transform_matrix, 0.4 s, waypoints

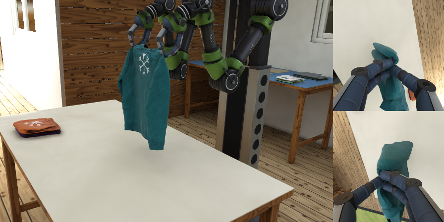R 543 -118 468, 35 0 -94, -92 18 -34, 0, tips 0 -18 142, 12 -7 143, -12 -5 144. L 582 118 467, 34 0 -94, 84 -46 30, 0, tips 0 11 144, 12 -1 146, -12 -2 146. Base. Camera 1364 993 609, -64 -71 -30, -75 66 3
right matrix: -0.166 -0.923 0.348 0.543 -0.984 0.177 0.002 -0.118 -0.064 -0.342 -0.937 0.468; gripper: 0.000; thumb: 0.000 -0.018 0.142; index: 0.012 -0.007 0.143; middle: -0.012 -0.005 0.144
left matrix: 0.432 0.836 0.339 0.582 0.889 -0.458 -0.004 0.118 0.152 0.303 -0.941 0.467; gripper: 0.000; thumb: 0.000 0.011 0.144; index: 0.012 -0.001 0.146; middle: -0.012 -0.002 0.146
base: 0.000 0.000 0.000

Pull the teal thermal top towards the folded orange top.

right matrix: -0.166 -0.923 0.347 0.544 -0.984 0.177 0.001 -0.119 -0.063 -0.342 -0.938 0.468; thumb: 0.000 -0.002 0.136; index: 0.012 -0.017 0.136; middle: -0.012 -0.017 0.136
left matrix: 0.432 0.836 0.339 0.583 0.889 -0.458 -0.004 0.117 0.151 0.303 -0.941 0.467; thumb: 0.000 -0.011 0.132; index: 0.012 0.016 0.136; middle: -0.012 0.014 0.137
base: -0.057 -0.068 0.001
